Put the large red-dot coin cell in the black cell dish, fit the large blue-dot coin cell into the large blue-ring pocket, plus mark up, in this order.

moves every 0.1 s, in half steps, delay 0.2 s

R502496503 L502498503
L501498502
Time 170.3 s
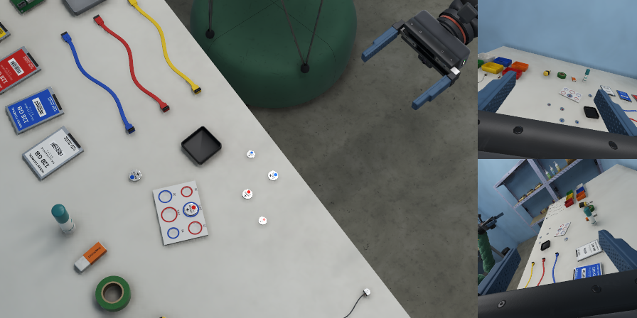C565 R366795460572514433433535435110e351871587 L558787422423507436436501577110e651875525

L494498499
R503496501 L484502494503500501500
L470506486507502500500e488490477
L457510480509502499500e486484471
L444512476510502501500e479482464
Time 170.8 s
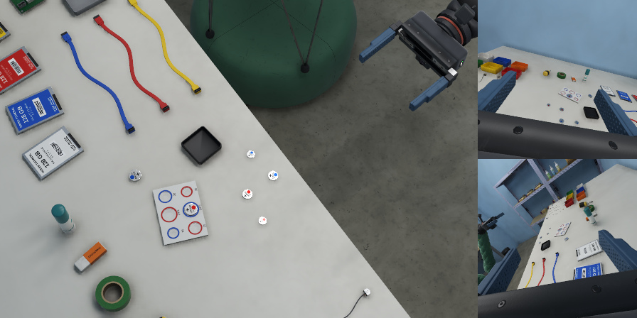C565 R366795459572514433433535435110e351871587 L554788420423509437437499578110e649875522

L434516476512504500500e476480459
R502496503 L422520471515504497500e471474452
L414524470514502496500e468468447
L405528471516502495500e466464443
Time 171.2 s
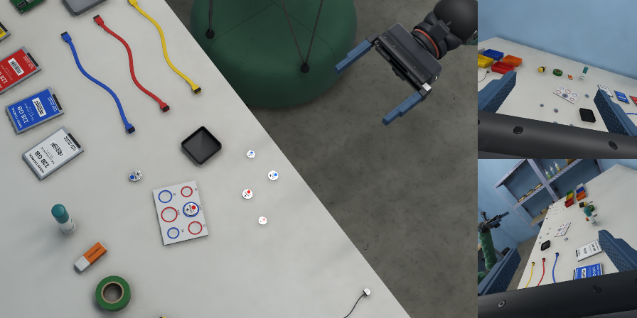C565 R366795459572514433433535435110e351871587 L540792414421515440439493579110e645870514

L399532472517500494500e465460442
L393534471516500492500e461452439
L397538473515498490500e462450441
L397542476514498489500e459444440
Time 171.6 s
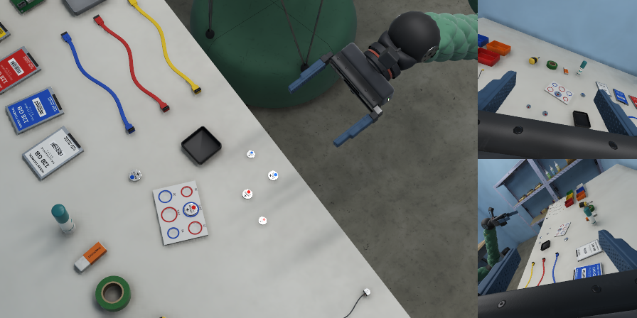C565 R366795459572514433433535435110e351871587 L521798408422524442439487578110e638861503

L399544477513496487500e458442442
L408546478512494485500e457438444
L416546480511494484500e459438448
L425546479508492483500e460434449
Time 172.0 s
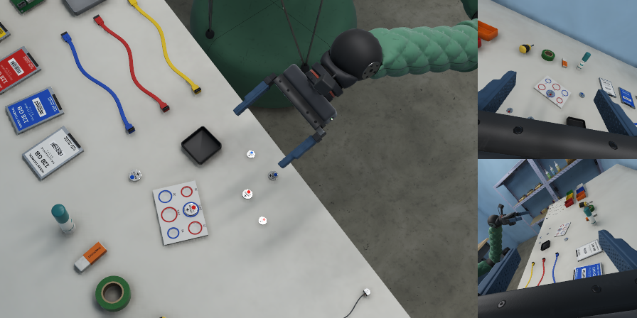C565 R366795459572514433433535435110e351871587 L498808403426537444436485575110e630849491

L435546480506492484500e462438455
L448542481503490486500e464442462
L457540480503490486500e466442465
L466534481501490487500e466448469
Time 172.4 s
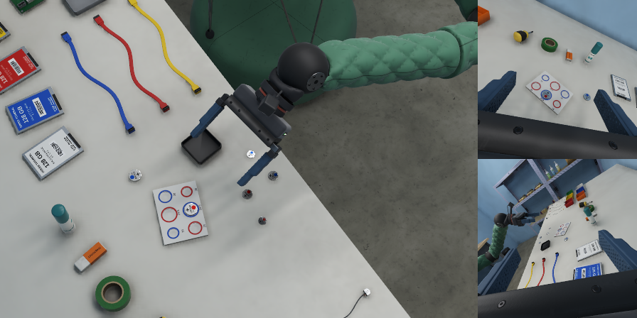C565 R366795459572514433433535435110e351871587 L482818398434548442430489571110e623836482

L474530481499492487500e468452473
L480526484500492488500e472458478
L489520486499492491500e474464481
L492514488498494494500e479470485
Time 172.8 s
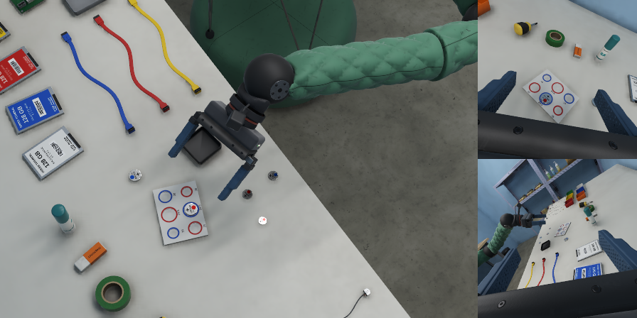C565 R366795460572514433433535435110e351871587 L475827393444554438424496565110e619825477

L496508491498496494500e482484490
L500502496e484494494
Le488498496
hold
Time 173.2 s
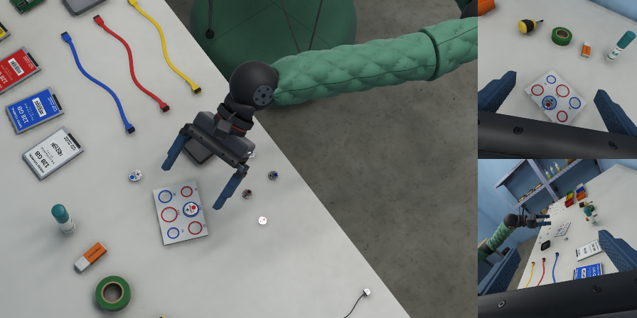C565 R366795460572514433433535435110e351871587 L473829391448556435422500563110e616820475

hold
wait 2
L502494503
L503494505
hold
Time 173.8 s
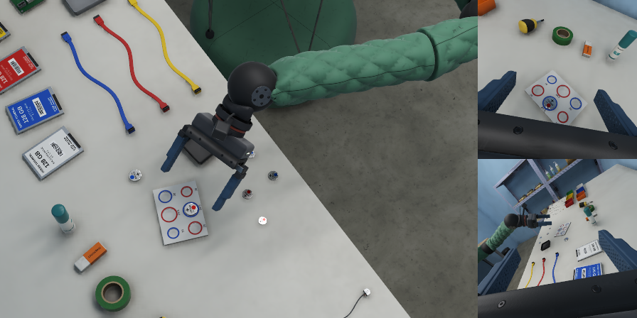C565 R366795460572514433433535435110e351871587 L473829391448556435422500563110e617820475

hold
hold
L500510500500500500460
L498526497500500500460
L494542494500500500460
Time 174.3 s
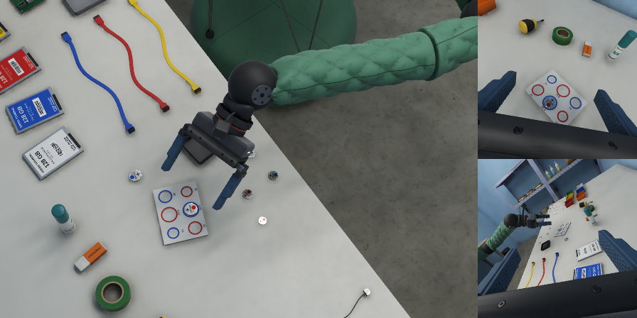C565 R366795460572514433433535435110e351871587 L473829391448556435422500562110e617820475

L493550493500500500460
L496556493500500500466
L497552495e486528504
L499544498e488522503
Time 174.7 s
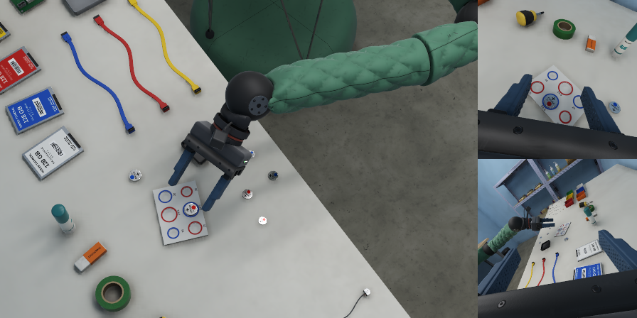C565 R366795459572514433433535435110e351871587 L472841389448556436422500563038e615826476

L500530500
L501518502
L501512502
hold
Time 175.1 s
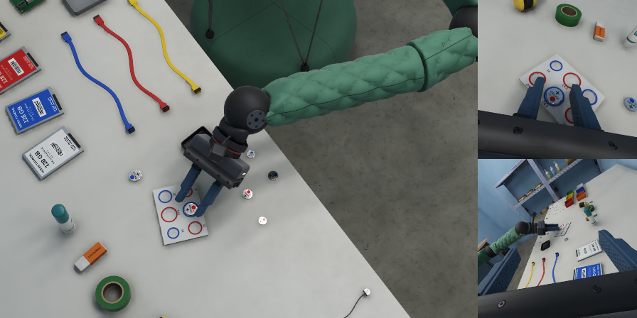C565 R366795460572514433433535435110e351871587 L471848389448556436422500563036e614830477

L502500503
hold
hold
L503496501498500501464
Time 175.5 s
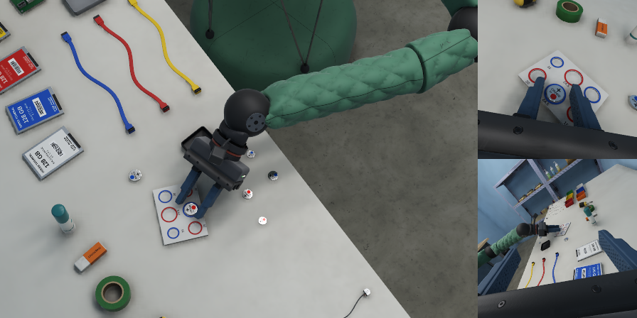C565 R366795460572514433433535435110e351871587 L471850389448556436422500563036e614831477

hold
hold
hold
hold
hold
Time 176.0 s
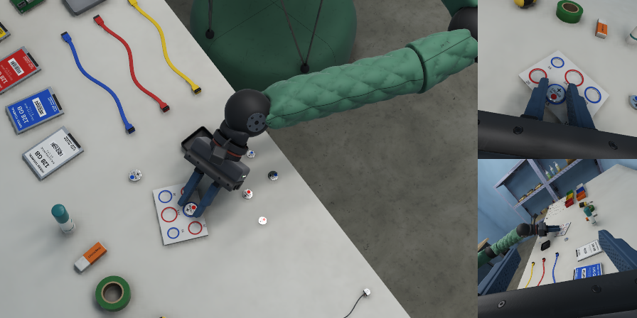C565 R366795460572514433433535435110e351871587 L471850389448556435422500563023e614831477

hold
L502486503
L500472504
L501452513
L503442527500502500500
L508448554e515476497
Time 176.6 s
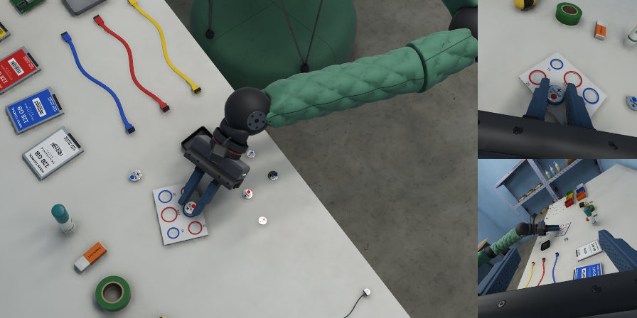C565 R366795459572514433433535435110e351871587 L471846389448556435422500563023e614829477

L511462583500504500500
L512482597500506500500
L512494600502506499500
L510506593502506499500e526516514
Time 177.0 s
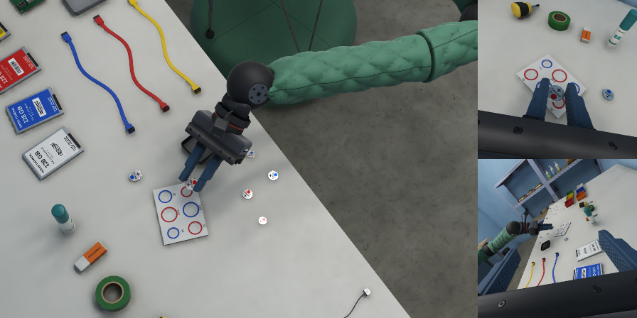C565 R366795460572514433433535435110e351871587 L473837402447556436423500564023e621826478

L508514583e520518513
L506522558501502502500e512522511
L505526530
L505518511
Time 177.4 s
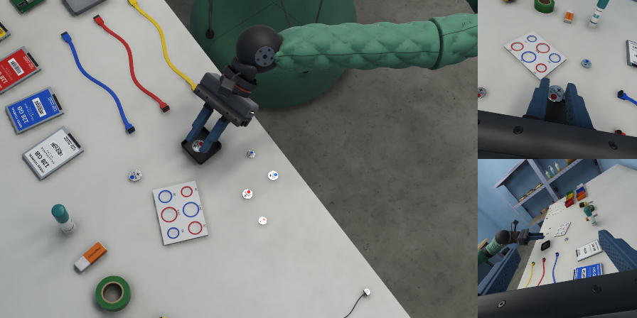C565 R366795460572514433433535435110e351871587 L475840421445556438425500567023e627830481

L502504503
L501496502
hold
L501498502
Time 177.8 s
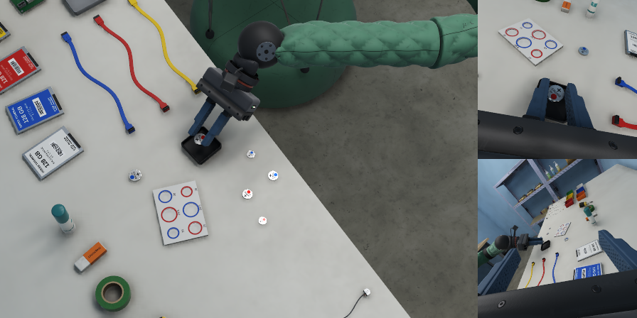C565 R366795459572514433433535435110e351871587 L475842422445556438425500567023e627832482

L500508500
L500518500
L500524500
L501524502
L501520502
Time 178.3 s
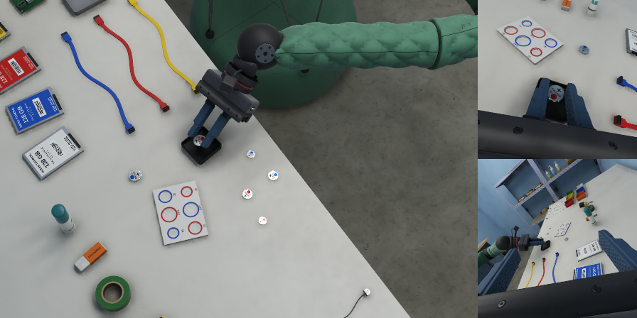C565 R366795460572514433433535435110e351871587 L475846422445556438425500567023e627834483

L503512501
hold
L501500502500500500510
L502498503500500500505
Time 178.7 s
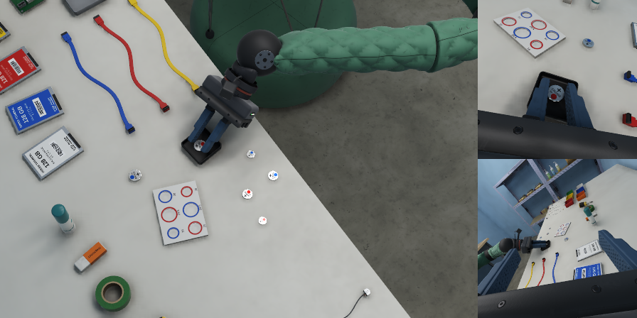C565 R366795460572514433433535435110e351871587 L475849422445556438425500567023e627836484

hold
hold
hold
hold
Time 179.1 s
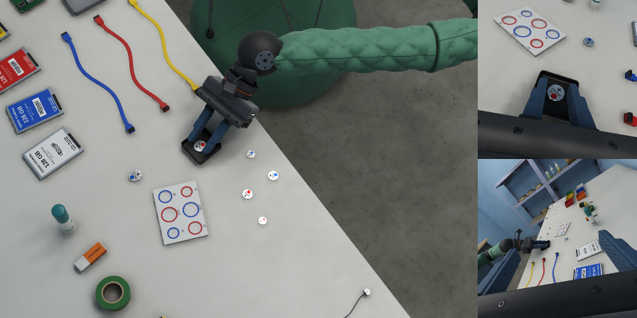C565 R366795460572514433433535435110e351871587 L475850422445556438425500567028e627836484

L501480502
L498462501500502500500e492476488
L491448497500510500500e492462484
L482448490500518500508e491458482
L476460489499528498500e491458482
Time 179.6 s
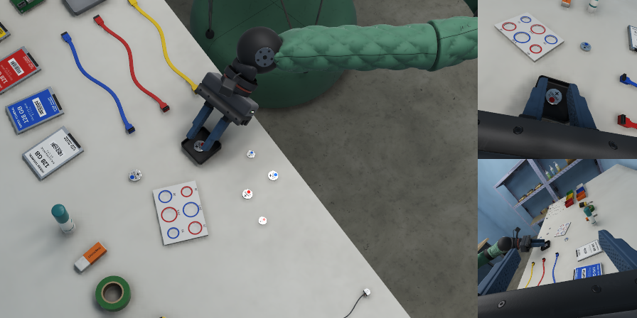C565 R366795460572514433433535435110e351871587 L473842421442556441429500570028e627832482

L472474490499534498500e489460483
L473484491500538500500e490460485
L474488493500538500500
L477490493500536500500
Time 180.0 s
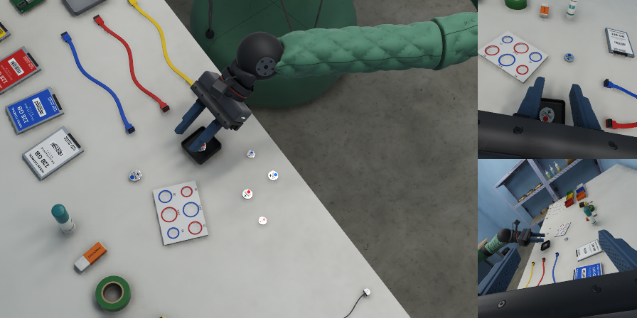C565 R366795459572514433433535435110e351871587 L468838419431557455445501584036e626822479

L477494493500538500500
L477494493500538500500
L478496495500536500500
L481496496500536500500
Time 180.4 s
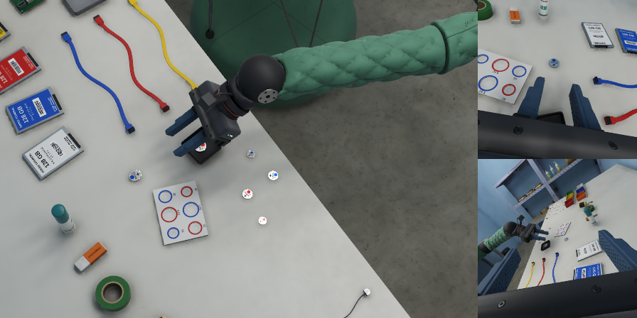C565 R366795460572514433433535435110e351871587 L462837417421557477473501596036e623817476

L482496495500538500500
L481494496500538500500
L482498497500538500500
L482498497500536500500
